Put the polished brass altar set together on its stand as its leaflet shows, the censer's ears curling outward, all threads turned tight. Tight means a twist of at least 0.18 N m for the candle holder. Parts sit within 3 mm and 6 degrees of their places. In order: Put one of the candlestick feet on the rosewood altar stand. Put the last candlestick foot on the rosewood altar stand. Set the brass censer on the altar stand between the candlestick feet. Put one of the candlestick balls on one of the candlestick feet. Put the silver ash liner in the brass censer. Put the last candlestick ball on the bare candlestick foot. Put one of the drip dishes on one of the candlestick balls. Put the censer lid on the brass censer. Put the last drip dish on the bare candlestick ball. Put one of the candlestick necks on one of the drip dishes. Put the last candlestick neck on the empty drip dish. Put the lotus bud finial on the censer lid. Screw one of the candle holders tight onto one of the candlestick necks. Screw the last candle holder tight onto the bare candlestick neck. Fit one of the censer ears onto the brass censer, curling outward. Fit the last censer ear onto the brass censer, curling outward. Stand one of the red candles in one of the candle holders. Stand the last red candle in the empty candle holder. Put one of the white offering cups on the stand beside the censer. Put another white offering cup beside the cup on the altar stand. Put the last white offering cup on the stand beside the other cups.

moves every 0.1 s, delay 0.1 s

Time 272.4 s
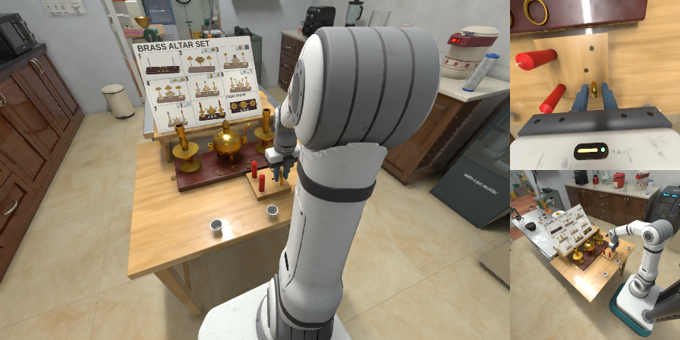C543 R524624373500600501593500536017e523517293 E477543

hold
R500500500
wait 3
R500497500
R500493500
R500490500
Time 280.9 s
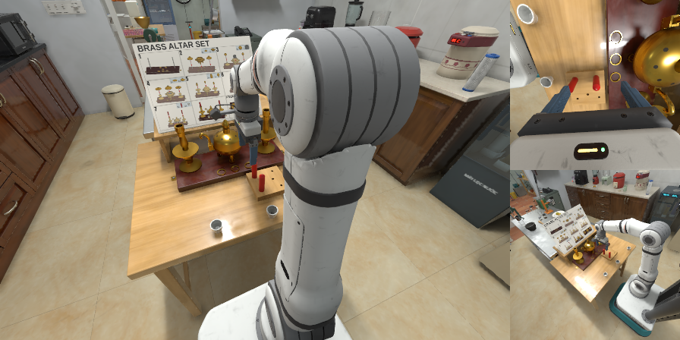C543 R497602377498600500464499593101e519517292 E477543

R518515489500500499500
R508509495
hold
hold
R499500500
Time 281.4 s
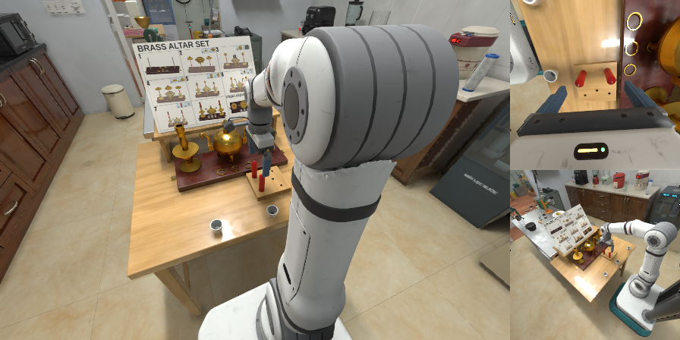C543 R504607373499600500464499593110e521516287 E477543

hold
hold
hold
R500508500
R499517500
R499526500
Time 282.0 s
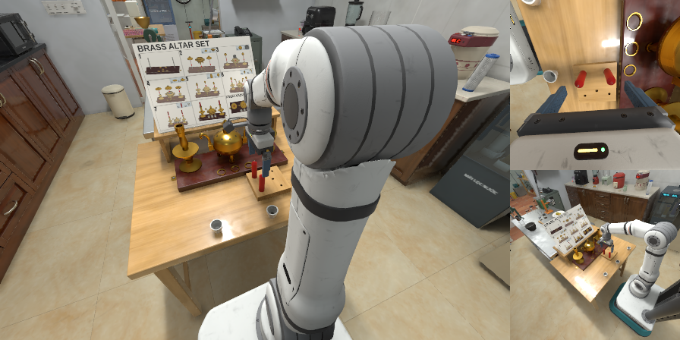C543 R504609373499600500464499593110e521516289 E477543

R500531499
R500533500
R500531500
R500525500
R500518499
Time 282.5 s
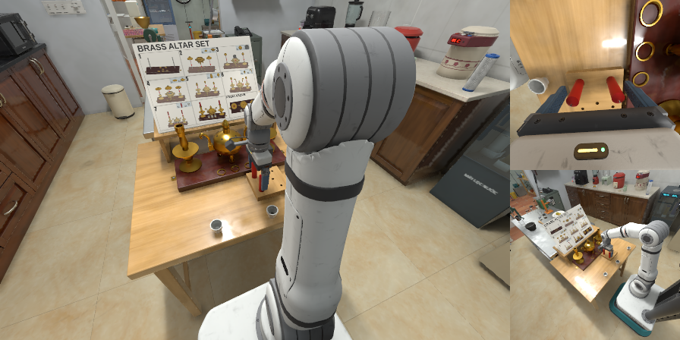C543 R503624373499600500464500593110e519518295 E477543

R500509500
hold
R500500500
R500500499500500500497
hold
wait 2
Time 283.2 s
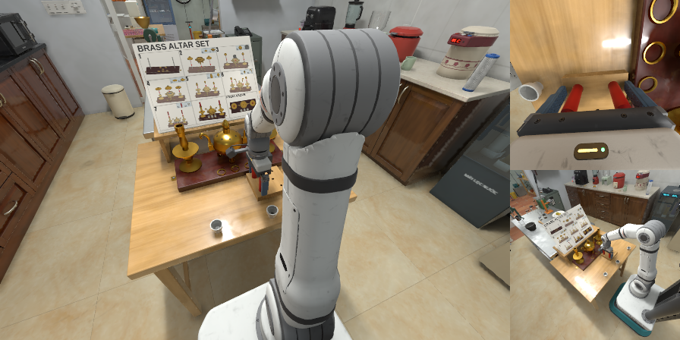C543 R503629373499600500464499593110e519518297 E477543

R500500500500500500497
hold
R500500500500500500497
hold
R500499500500500500497
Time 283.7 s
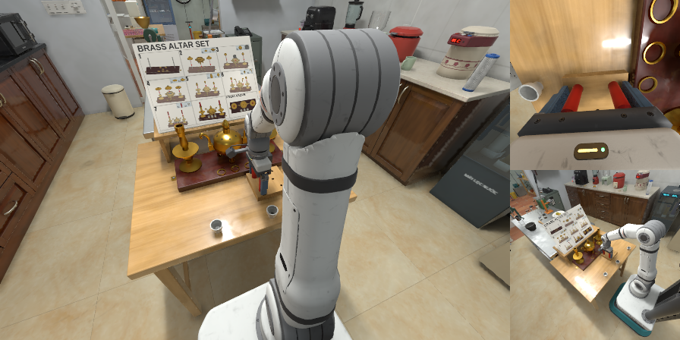C543 R503629373499600500464499593101e519518297 E477543

hold
R500500500500500500497
hold
R500500500500500500497
hold
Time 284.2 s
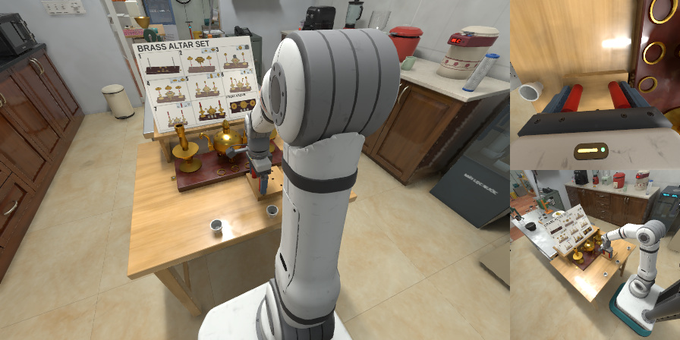C543 R503629373499600500464499593095e519518297 E477543

R500500500500500500497
hold
R500500500500500500497
hold
R500500500500500500497
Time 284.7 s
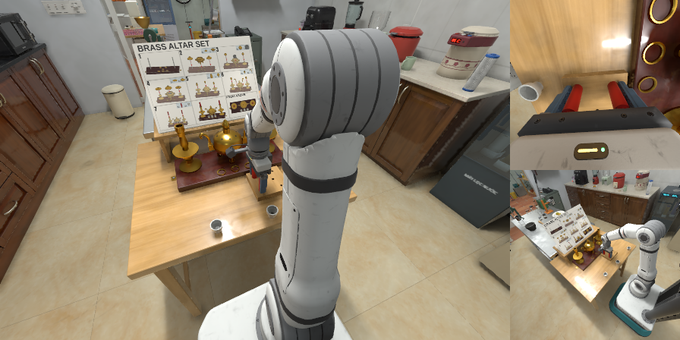C543 R503629373499600500464499593087e519518297 E477543

hold
R500501500500500500497
hold
hold
hold
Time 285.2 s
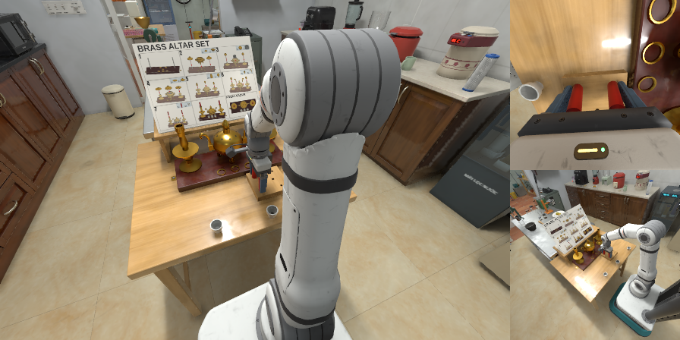C543 R503629373499600501464499593086e519518297 E477543

hold
hold
R500501500500500500497
hold
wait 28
R506501501
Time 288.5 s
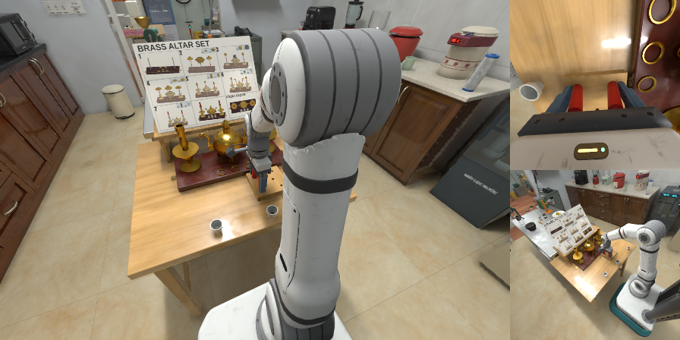C543 R503629373499600501464499593086e519518297 E477543

R513501503
R521501505
R526501506500501499500
R529501506
R529501506
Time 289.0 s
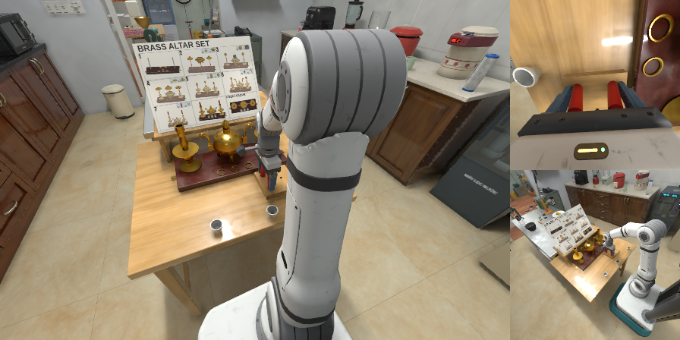C543 R513629375499600501465499594086e521518298 E477543

R530501507500502500500
R530501508500503500500
R529501510500506499500
R529500512500510499500
R529500514500513500500
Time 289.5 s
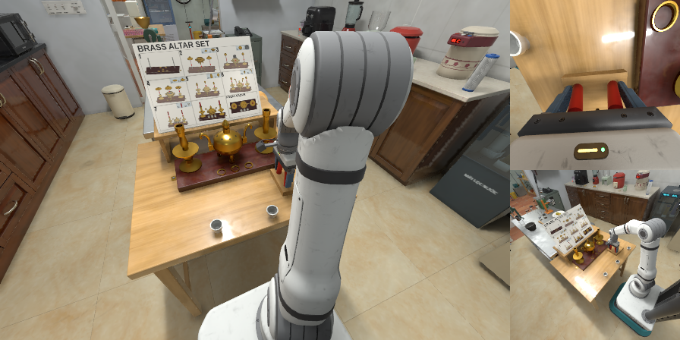C543 R529629381500600501474499597086e525519302 E477543

R529500515500516500500
R528500515500518499500
R528500515500518499500
R527500515500518500500
R525500516500518500500
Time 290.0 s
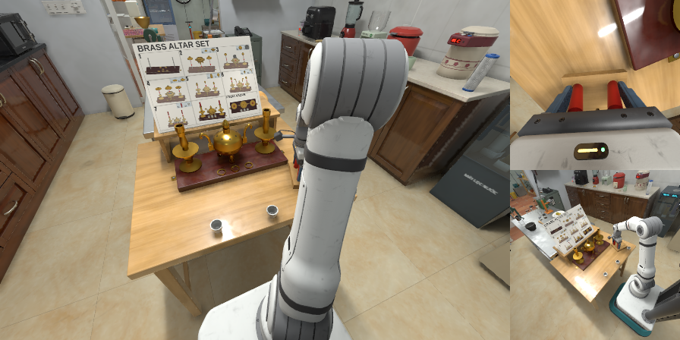C543 R543629388499600501502499600086e529522308 E477543

R521500516500518499500
R518500516500518499500
R514500516500518500500
R511500517500518500500
R508500517500518500500
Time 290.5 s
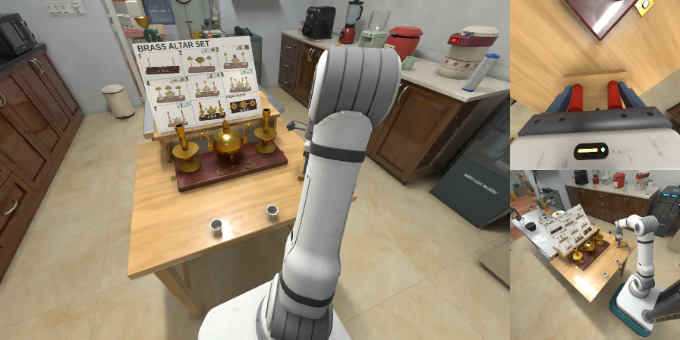C543 R553629397500600501536500593086e534525316 E477543

R507500517500517500500
R505500517500517500500
R503500516500518500500
R502500516500518500500
R501501517500518500500
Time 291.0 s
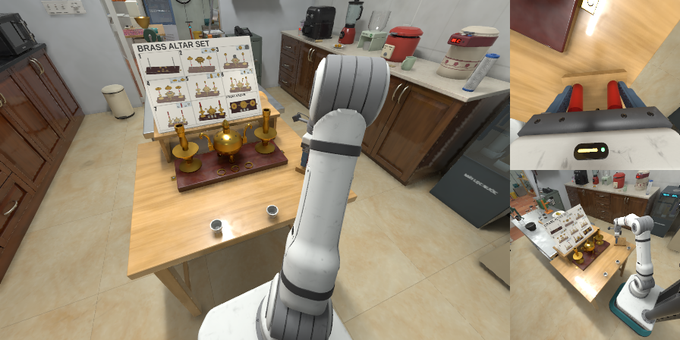C543 R556629406500600500565500576086e536529324 E477543

R501501518500518500500
R501501517500518500500
R501501519500518500500
R499501522500518500500
R496501525501515500500
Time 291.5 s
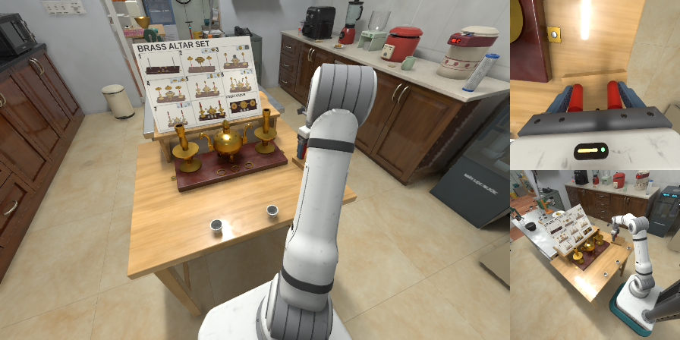C543 R556628417499600500588501547086e537535333 E477543

R494501526501511500500
R491501526500506500500
R490501526500503500500
R489501525
R489501525
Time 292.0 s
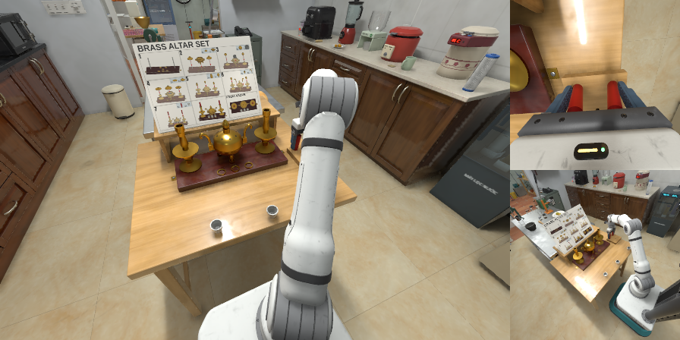C543 R551628430499600500593501536086e536543343 E477543

R489501525
R490502524
R491502520501500500500
R493502515501500500524
R496502508500500500500
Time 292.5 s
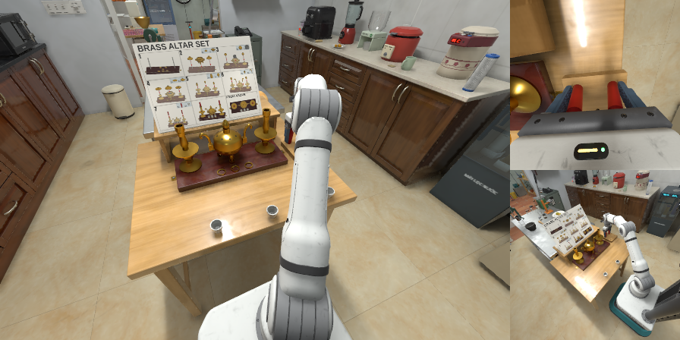C543 R547628441499600500593500536086e534551350 E477543

hold
hold
hold
R500499500
hold
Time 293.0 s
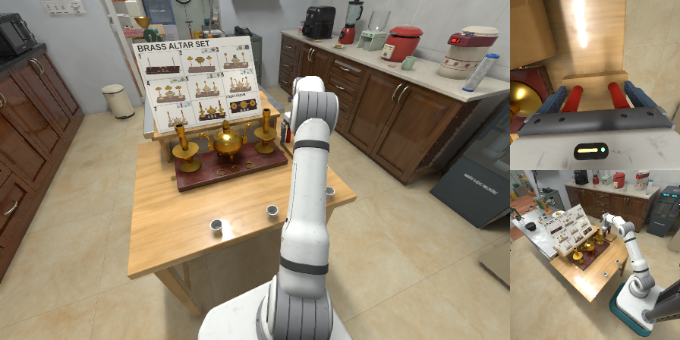C543 R546629442500600500593500536110e534553352 E477543

hold
hold
R500490500
R500479500
R500468500
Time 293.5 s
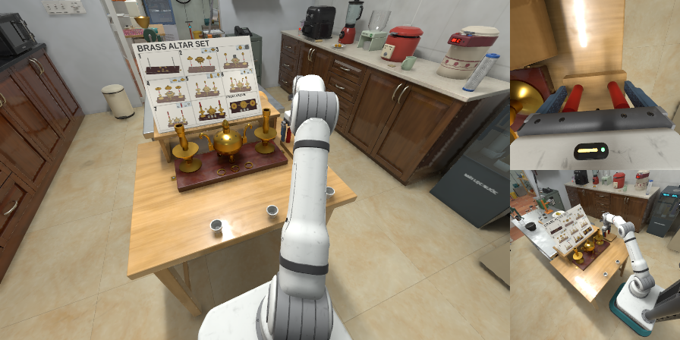C543 R546625442499600500593500536110e534552351 E477543

R501462500500500500489
R502460500
R504462501500500500460
R513469504500500500460
R521479506500500500460
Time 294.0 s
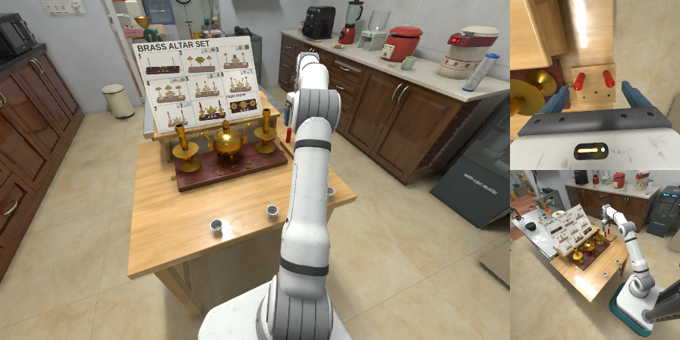C543 R547606443500600501593500536096e534551350 E477543

R520495505500500500460
R512506503500500500460
R506506501500500500463
hold
hold
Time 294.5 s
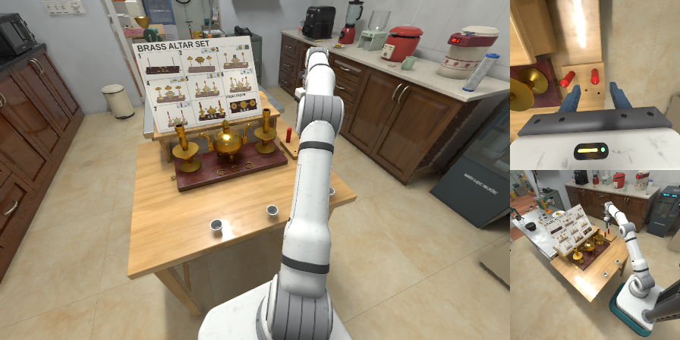C543 R555605444499600501593500536051e538555353 E477543

hold
hold
R499506500
R500513500
R500521500
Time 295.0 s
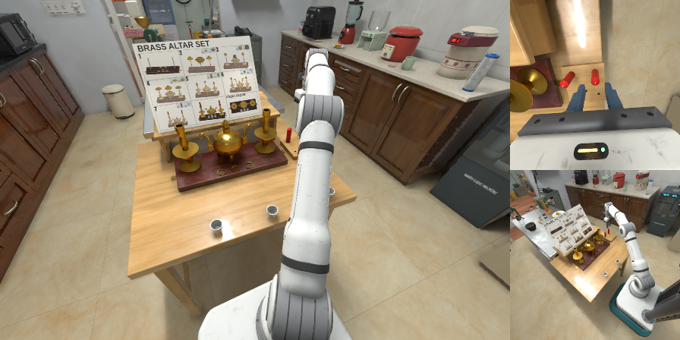C543 R554607445499600501593500536036e538555353 E477543

R500525500
R500526500
R500525500
R500520500
R500514500
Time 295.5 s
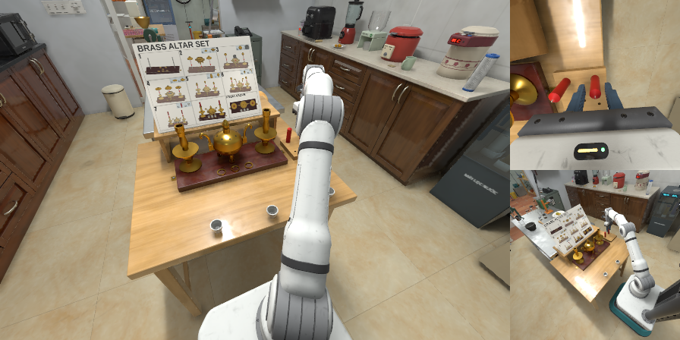C543 R554620445499600501593500536036e538555353 E477543

R500507500
hold
hold
R500500499500500500464
hold
hold
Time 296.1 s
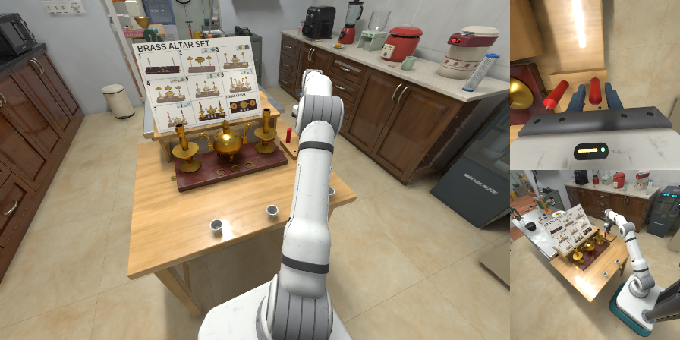C543 R554623445499600501593500536036e538555353 E477543

hold
hold
hold
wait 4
R500496500
R500492500
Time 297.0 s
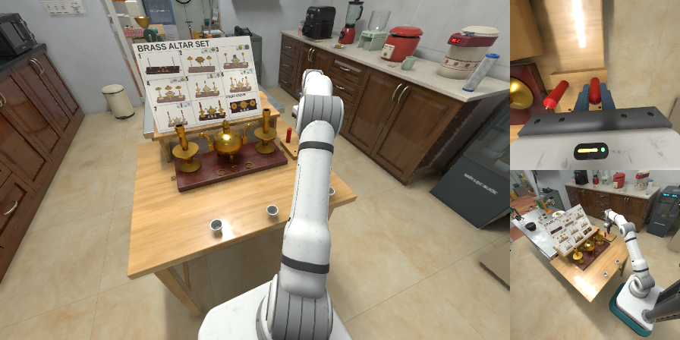C543 R554623445499600501593500536019e538555353 E477543

R500490500
R500490500
R500491500
R500492500
R500494500
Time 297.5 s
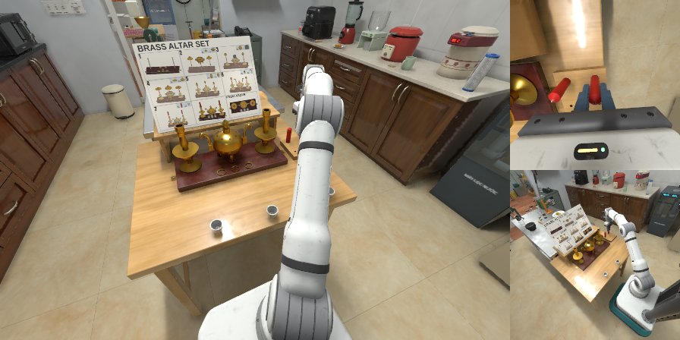C543 R554618445499600501593500536019e538555353 E477543

hold
hold
hold
hold
R500492500
R500481500
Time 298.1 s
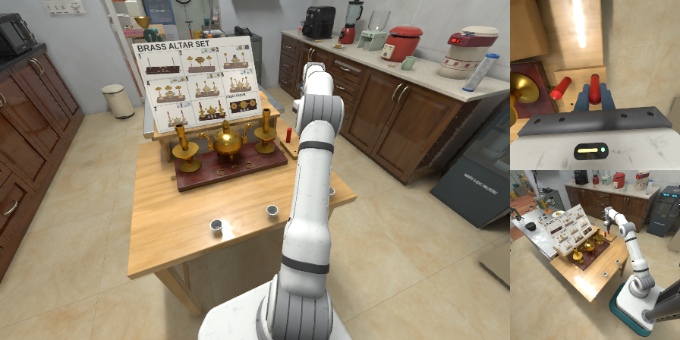C543 R554616445499600501593500536019e538555353 E477543

R498468499
R496459498
R493453496
R490452495
R484454492
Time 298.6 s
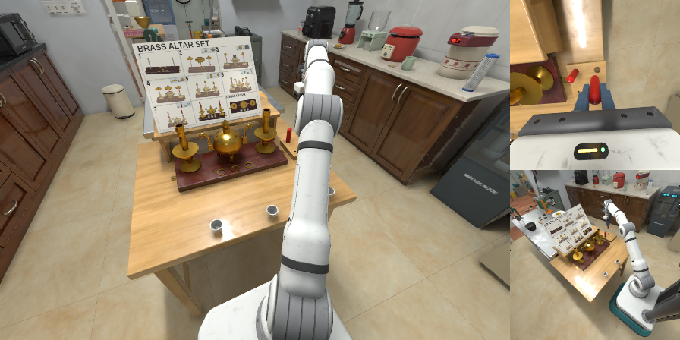C543 R552596443500600501593500536019e537554353 E477543

R478457489
R471461486
R466467484
R462475483
R460481481
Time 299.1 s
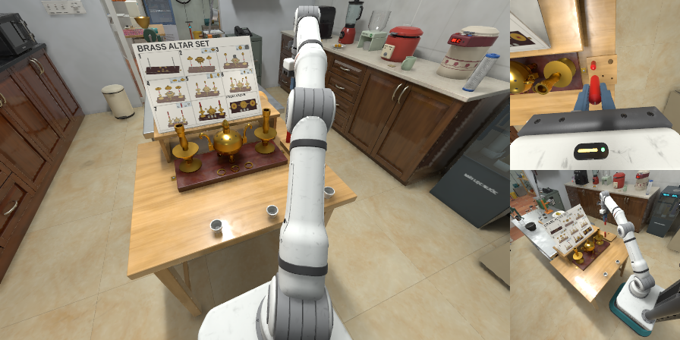C543 R538576436500600501593500536019e531550350 E477543

R458485480
R457487480
R460491481
R466496484
R478502489
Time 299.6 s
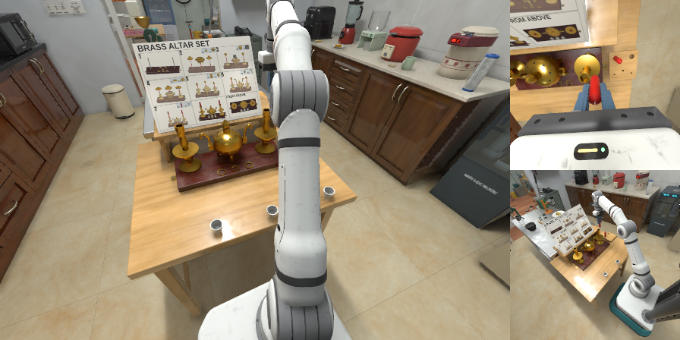C543 R516569426500600501593500536019e521538338 E477543

R489508495
R497507498
hold
R500499500
hold
hold
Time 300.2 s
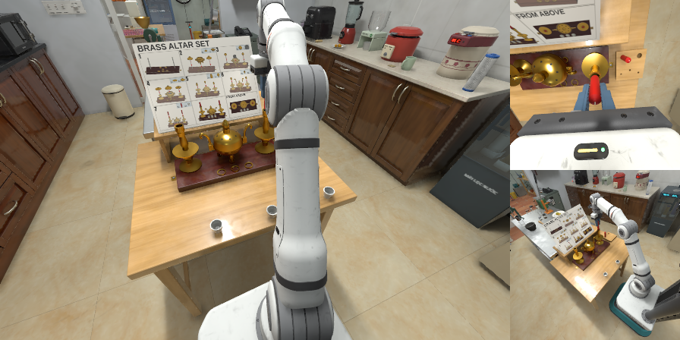C543 R511571424499600501593500536019e519535334 E477543

hold
R500501500
R500502500
R500503500
R501504500
R501505500
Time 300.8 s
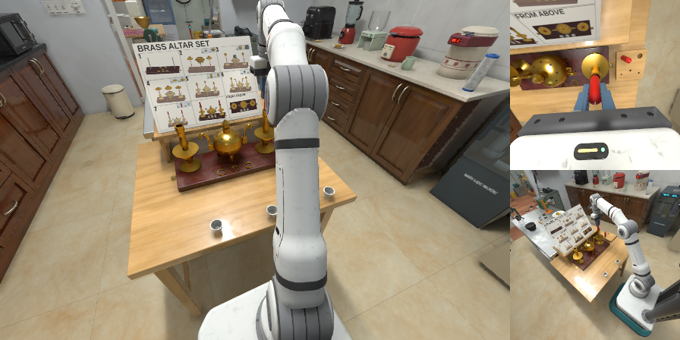C543 R511573424499600500593500536019e519535333 E477543

R500504500
R500504500
R500505500
R500505499
R500504499
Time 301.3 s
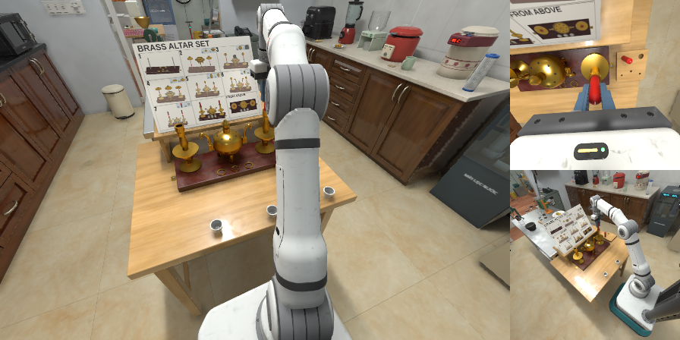C543 R511575424499600500593500536019e519534333 E477543

R500504500
R500505500
R500505500
R500504500
R500503500
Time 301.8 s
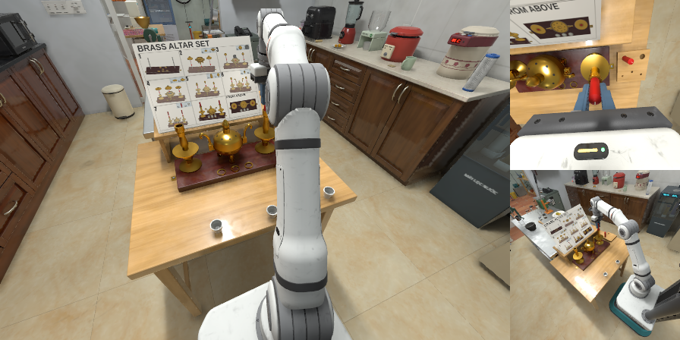C543 R511578424499600500593500536019e519534332 E477543

hold
hold
R500501500500500500513
hold
hold
hold
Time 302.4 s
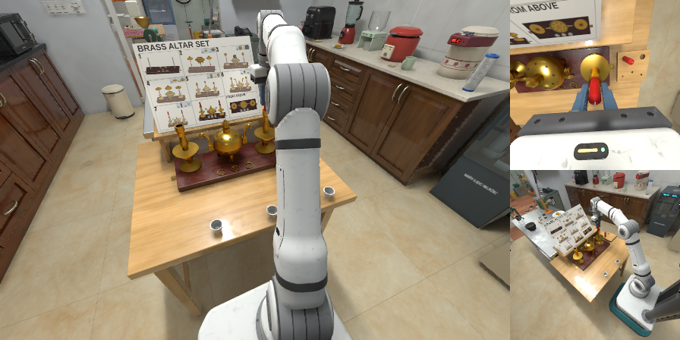C543 R511579424499600501593500536028e519534332 E477543

hold
hold
R500491500
R500481500
R500472499
R501466500
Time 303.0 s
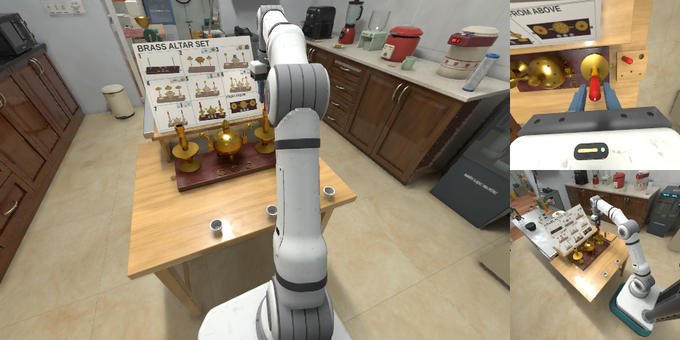C543 R511575424499600501593500536032e519534333 E477543

R504467502
R509475505
R518490509
R527506513499500500503
R533521516
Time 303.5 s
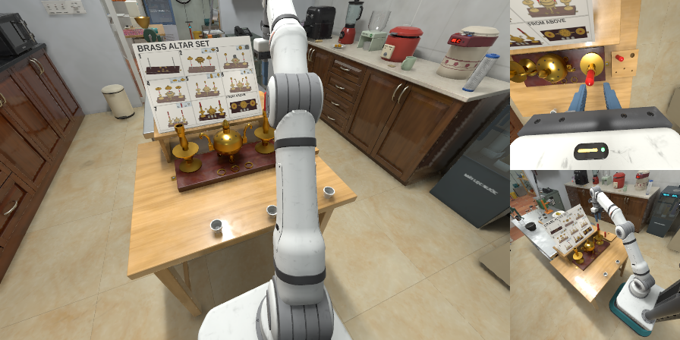C543 R515561426499600501593500536032e520540341 E477543

R534531517
R532537515
R528541514
R522545511
R517547508
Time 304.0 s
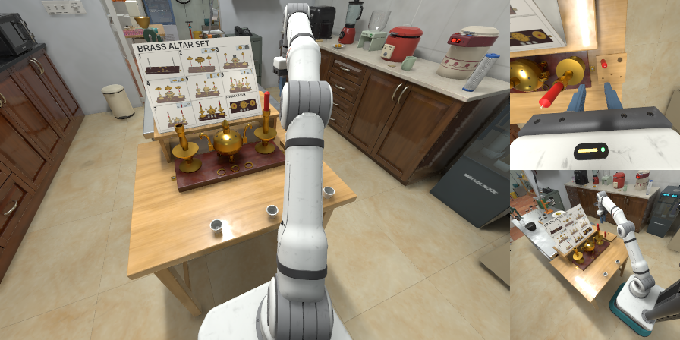C543 R533580435499600500593501536035e529545346 E477543

R512547506
R508545504501500500500
R504536501
R501524500
R500511500
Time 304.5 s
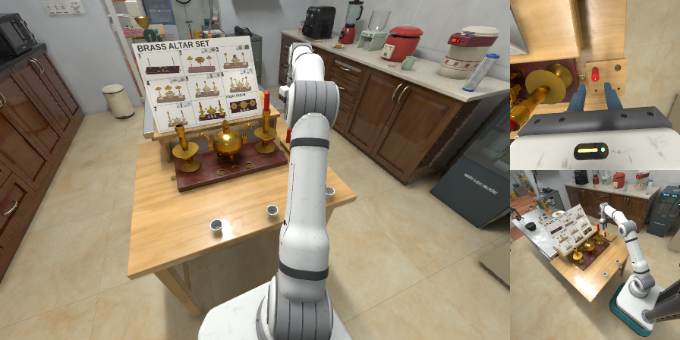C543 R538602438499600500593501536035e530545345 E477543

hold
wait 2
R500500500
hold
hold
R500506500
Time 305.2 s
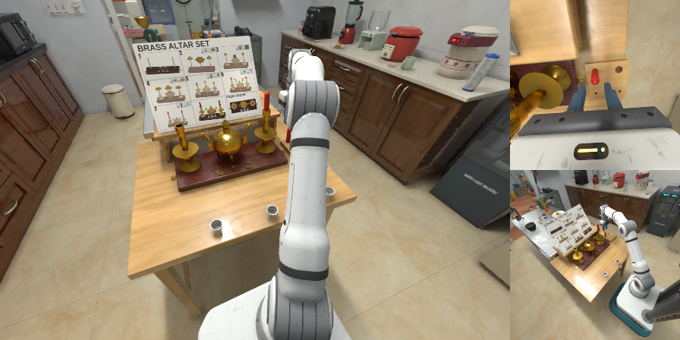C543 R538605438499600501593501536035e530545345 E477543

R500514500
R500521500
R500525500
R500526500
R500525500
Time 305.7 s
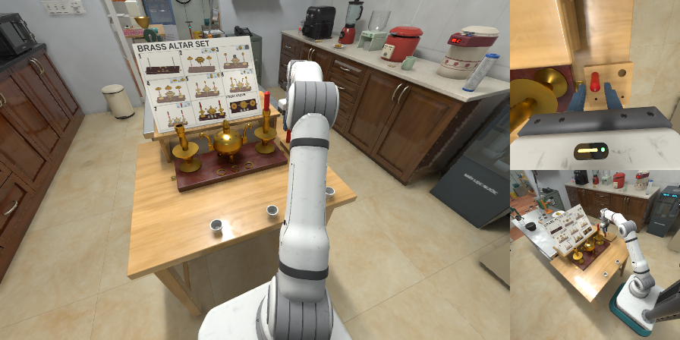C543 R538615438499600500593501536035e530545346 E477543

R500520500
R500514500
R500507500
hold
R500500500
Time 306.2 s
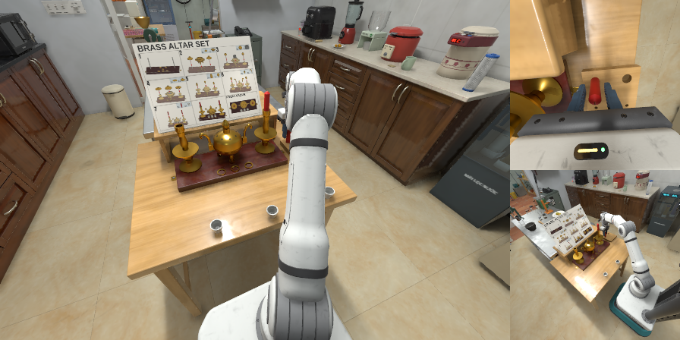C543 R538623438499600501593501536035e530547347 E477543

R500500500500500500465
hold
hold
hold
hold
hold
